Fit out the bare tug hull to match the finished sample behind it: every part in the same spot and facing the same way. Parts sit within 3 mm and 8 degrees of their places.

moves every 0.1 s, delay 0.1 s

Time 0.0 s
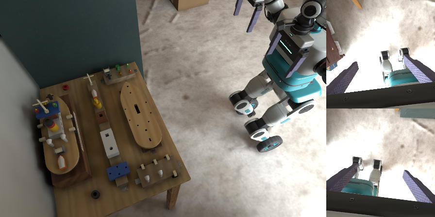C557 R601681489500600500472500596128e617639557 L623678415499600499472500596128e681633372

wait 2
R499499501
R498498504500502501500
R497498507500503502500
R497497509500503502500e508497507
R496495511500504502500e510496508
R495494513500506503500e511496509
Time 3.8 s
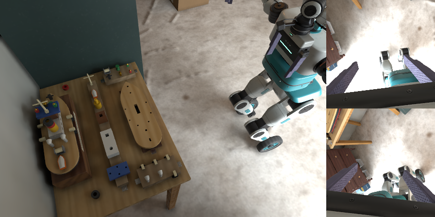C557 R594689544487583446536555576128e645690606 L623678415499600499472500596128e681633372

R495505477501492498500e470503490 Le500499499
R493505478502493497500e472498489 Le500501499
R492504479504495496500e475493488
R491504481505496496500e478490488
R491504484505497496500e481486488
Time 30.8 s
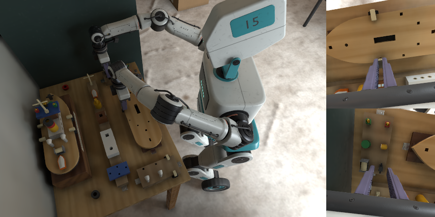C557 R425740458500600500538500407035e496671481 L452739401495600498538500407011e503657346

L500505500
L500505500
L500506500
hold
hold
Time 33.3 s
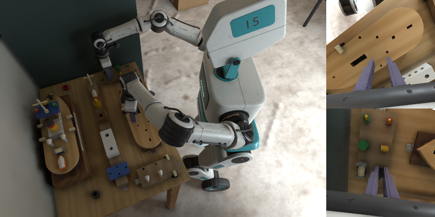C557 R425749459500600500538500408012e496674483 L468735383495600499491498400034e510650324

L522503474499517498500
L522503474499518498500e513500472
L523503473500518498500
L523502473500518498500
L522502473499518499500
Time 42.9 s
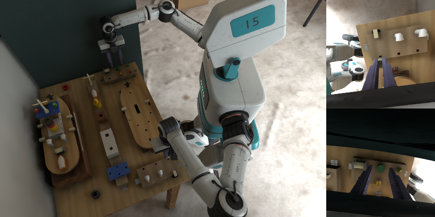C557 R435741477500600500593500538046e505673502 L506739339500600500406500466011e543667274

L494483519501518499500e487483515
L492487523501518500500
L492491525501519500500
L492495525501519500500
L491497526501518499500
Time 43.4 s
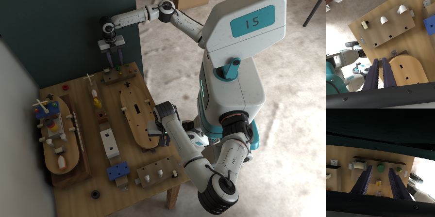C557 R435741477500600500593500538046e505673502 L502730349501600500400501500011e535659282

L491498526501518499500
L491499526501519500500e481493521
L491500526502519500500
L491501526502518500500
L491501526501518500500
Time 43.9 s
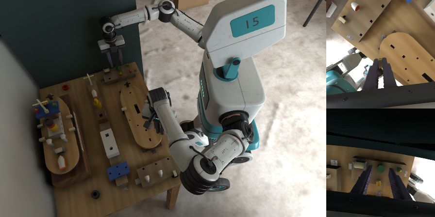C557 R435741477500600500593500538046e505673502 L497729363503600501406502535011e523655293

L491501526501518500500
L491501526501518500500
L491501526502518500500e485501522
L491501526502519500500e486501522
L491502526501519500500
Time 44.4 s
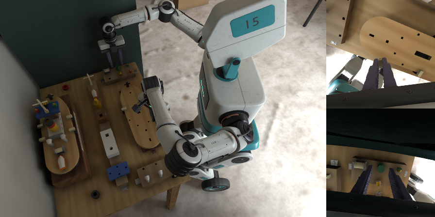C557 R435741477500600500593500538046e505673502 L493730376504600501421502562011e513656306

L491502526501518500500
L491503526502518500500
L492504525502518500500
L493506521502516500500
L495508516501513501500
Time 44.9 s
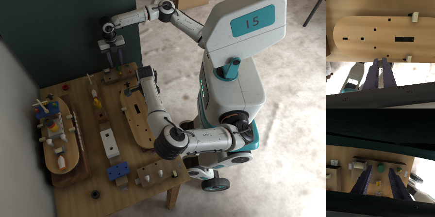C557 R435741477500600500593500538046e505673502 L488731392505600502451501587011e505659319

L497505509501508501500
hold
hold
L500500499
hold
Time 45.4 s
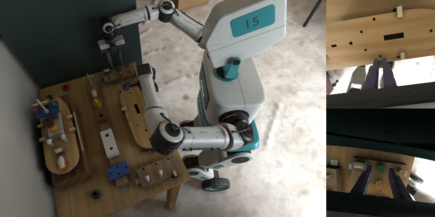C557 R435741477500600500593500538046e505673502 L486733396505600502462500593011e503661323

hold
hold
L500507500
L499514500
L499514500
L500509500e500500501
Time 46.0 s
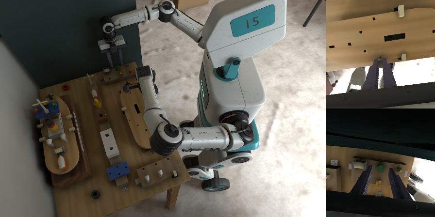C557 R435741477500600500593500538046e505673502 L486737396505600502462500593011e503663322

L501506500
L500505500
L500506500
L500505500
L500506500
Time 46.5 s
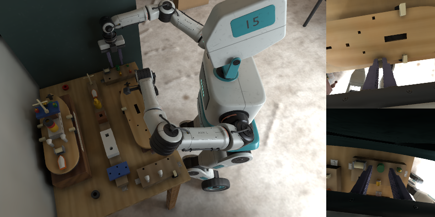C557 R435740477500600500593500538046e505673502 L486740396505600502462500593011e502663323

hold
hold
L499499499
L499495498
L500496498
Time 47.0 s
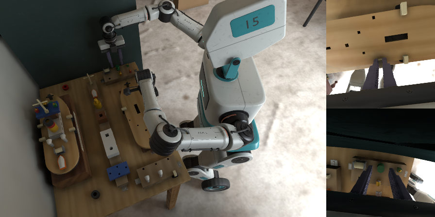C557 R435741477500600500593500538046e505673502 L486741396505600502462500593011e502664323

L501498499
L501499500
L501499501
L500499502
L498499502
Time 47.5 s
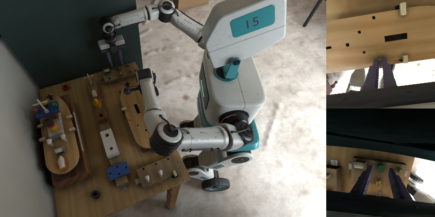C557 R435741476500600500593500538046e505673502 L486740396505600502462500593011e502663323

L498500501
L497500499
L498500498
L499500498
L499502499
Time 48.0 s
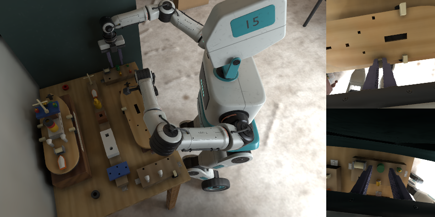C557 R435741477500600500593500538046e505673502 L486740396506600503462500593011e502664323

L500504500
hold
hold
hold
L500503500
L500505500500500500510
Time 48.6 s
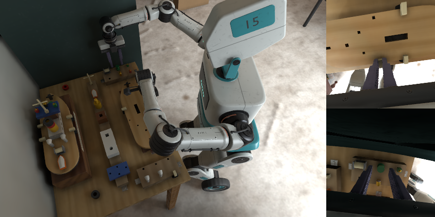C557 R435741477500600500593500538046e505673502 L486741396505600502462500593011e502664323

L500504500
hold
hold
R500502500500500500488 L500499500
R500508500 L500493500500499500500
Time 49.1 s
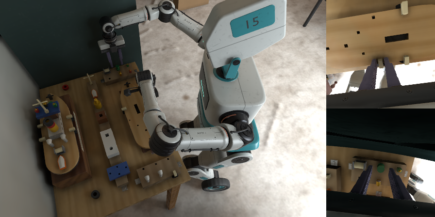C557 R435741477500600500593500538046e505673502 L486742396505600502462500593021e502665323

R500515500 L500486499500497500500
R501518500 L502483492499493500500
R500517500 L506484484499488500513
R500512500 L509489476499484500500
R500506500500499500466 L510495471499482500500e515490474
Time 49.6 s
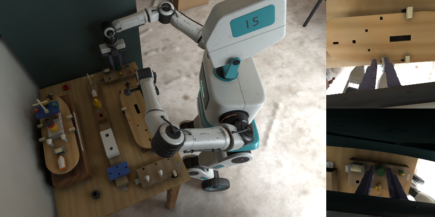C557 R435748477500600500593500537034e505676503 L487736393505600502453500588021e504661319

L511499469499482500500
L511501469499482500500
L511503469498482500500
L511504469498483500500
L511504469499483500500
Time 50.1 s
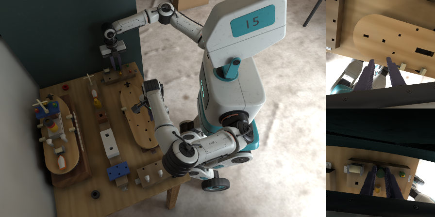C557 R435749477500600500592500538023e505676503 L493735376503600502426501567034e513658304

L511504469499482499500
L511503470499482499500e521501476
L510503470498482500500e522501477
L510504469498482500500e523505476
L511504469499483500500e525508475
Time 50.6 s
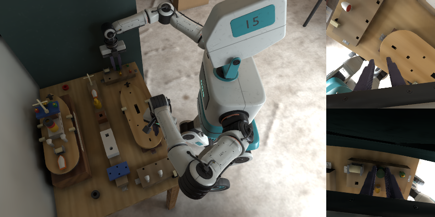C557 R435749477500600500592500538023e505676503 L499737359502600502408502538034e525660289

L511503469499483500500
L511503469498482500500
L511504469498482500500
L511504469499482500500
L510504469499482500500
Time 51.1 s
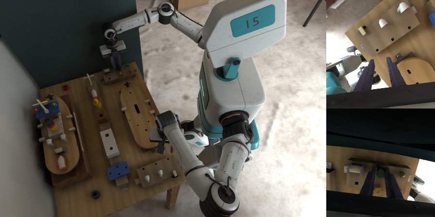C557 R435749477500600500592500538023e505676503 L505739342501600501400501505034e539666276

L511504469499483500500
L511505469499483500500
L511506471499483500500
L508508477499485500500
L505509484499489500500
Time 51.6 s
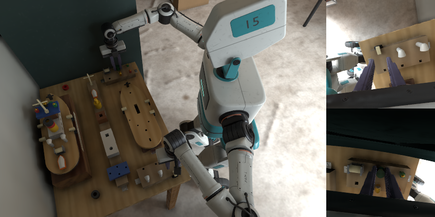C557 R435749477500600500592500538023e505676503 L511742326500600501404501472034e556681265

L503506492499494500500
L501502497
hold
hold
R500494500
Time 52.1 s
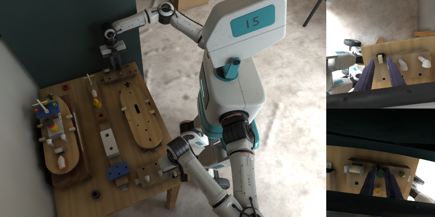C557 R435749477500600500592500538023e505676503 L513744321500600500407500462034e561686264

R500486499
R502477495
R505473490
R509474478
R514476468
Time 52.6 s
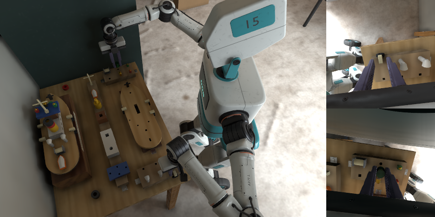C557 R436739473500600500592500538023e506673502 L513744321500600500407500462034e561686264

R518480461e502484492
R520485458e502484491
R520488456
R520490455
R521493455
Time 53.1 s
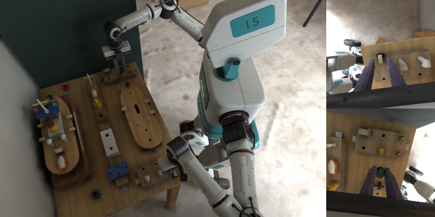C557 R446730451500600500592500538023e506665498 L513744321500600500407500462034e561686264

R520496456
R518502461499501500500
R514508468
R509513480
R505514490
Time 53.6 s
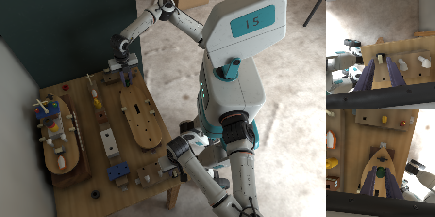C557 R456731431500600500593500537023e503662490 L513744321500600500407500462034e561686264

R501509496
hold
hold
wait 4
R502502498
R503505496500499500500
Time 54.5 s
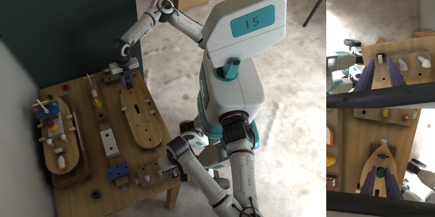C557 R456734429500600500593500537023e502663489 L513744321500600500407500462034e561686264

R503507496e500499498
R502509497
R501508499
R500508499
R500506500
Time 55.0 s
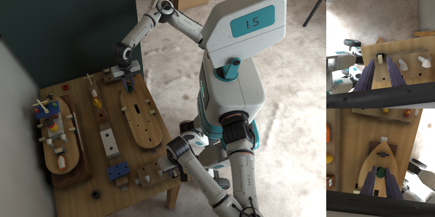C557 R458738428500600500592500538023e502664488 L513744321500600500407500462034e561686264

R500505500
R500505500
R500505500
R500504501
hold
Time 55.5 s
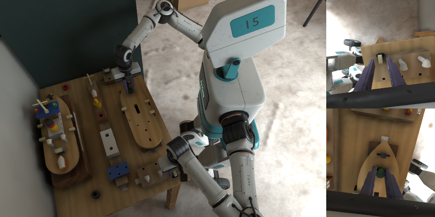C557 R458741428499600500592501538023e501665489 L513744321500600500407500462034e561686264

hold
R500503500
R500505500500500500510
R500504500
hold
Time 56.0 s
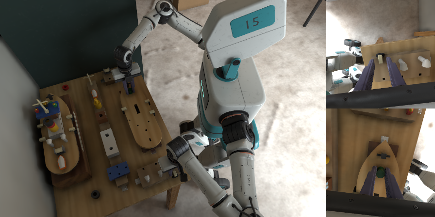C557 R457742428500600500592500538023e501666489 L513744321500600500407500462034e561686264

hold
R500499500 L500501500500500500488
R500492500 L500507500
R500484500 L500514500
R499478502 L501512500
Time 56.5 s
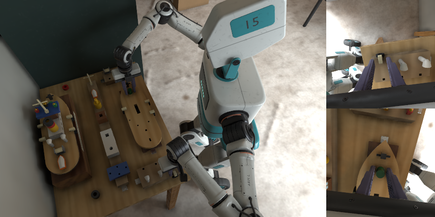C557 R457741428500600499592500538033e501665489 L513746321500600500407500462024e561686264

R495476505500500500525 L500506500500500500478
R488482514 L500502500
R480490523
R472498532
R467503537e498506503
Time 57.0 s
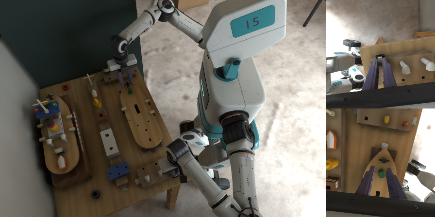C557 R452731434500600499592500538033e503663490 L513749321500600500407500462011e561687264

R465507539
R464508539
R464509540
R465509540
R467509537
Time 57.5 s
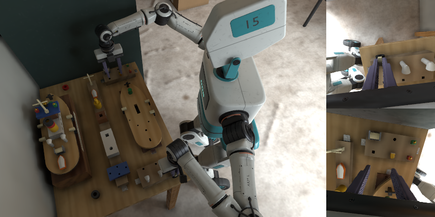C557 R434735455501600499592500538058e500670490 L513749321500600500407500462011e561687264

R470510533502501501500
R477510524
R485510515501500501500
R493506507
hold
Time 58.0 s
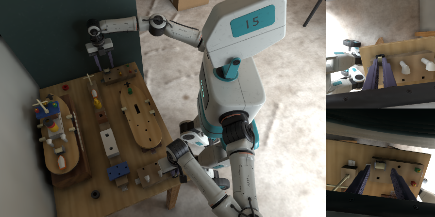C557 R420740470500600499593500538058e494678481 L513749321500600500407500462011e561687264

R499500500
hold
L500500500
L500493500
R500500499 L500484500
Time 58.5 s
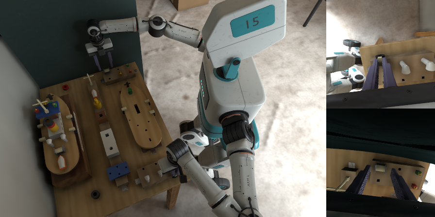C557 R420740471500600500593500538058e494678480 L513749321500600500407500462011e561687264

L499474502500503500500
L497469504499507500500
L490472511500512501500
L484478519500516501500
L479486524500519500500
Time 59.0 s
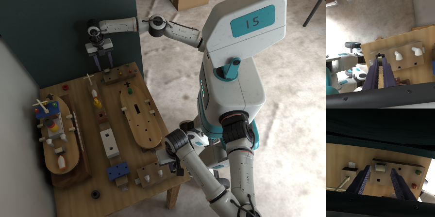C557 R420740470500600500593500538058e494678480 L511736323499600500404499472011e557681265

L477492527500519500500e469471518
L476495528500519501500
L476497528500519501500
L476499528501519501500
L476500528501518501500
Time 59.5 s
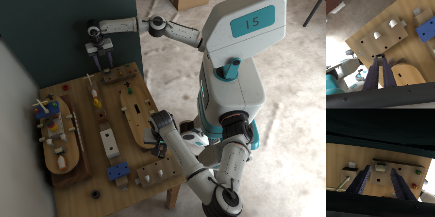C557 R420740470500600500593500538058e494678480 L497731339499600499401499511011e540666276

L476500528500518501500
L476500528500519501500e473489526
L476500528500519501500
L477500528500519501500
L476500528500519502500
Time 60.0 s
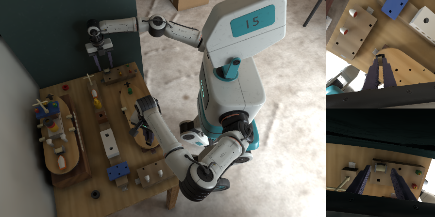C557 R420740470500600500593500538058e494678480 L484731355498600499411499545011e524661289

L476500528500518501500
L476500528500518501500
L476500528500519501500
L476500528499519501500
L476500528499519501500e484500531
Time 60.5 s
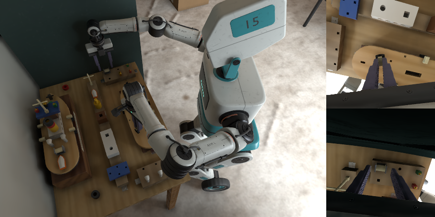C557 R420740470500600500593500538058e494678480 L471731370497600498432499574011e511661304

L476501528500518501500
L477502527500518501500
L482505522500515501500
L487507515500511501500
L493505507500506501500
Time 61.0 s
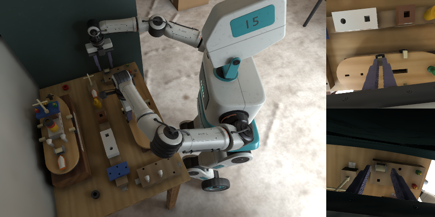C557 R420740470500600500593500538058e494678480 L460732384496600498459500591011e503664321

hold
hold
L500500500
hold
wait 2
L500507500
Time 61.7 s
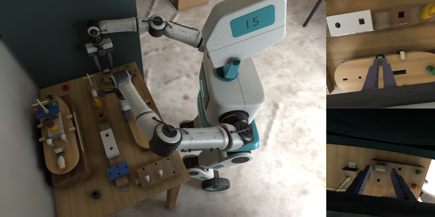C557 R420740470500600500593500538058e494678480 L458733385495600498462500592011e502665323

L500514501500500501500
L500513500
L499509499
L500506500
L500505500
